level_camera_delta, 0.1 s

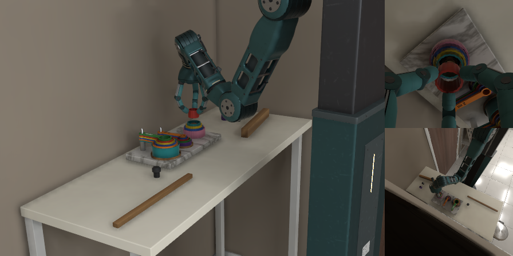R -10 475 1651, 0 100 0, -18 0 -98, 32, tips 0 -24 152, 21 12 152, -21 12 152. Base. Camera 590, -1 31 95, 100 3 0

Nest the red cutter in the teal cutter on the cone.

R500503500500500500486t500507497i490494496m509495496 B500500500
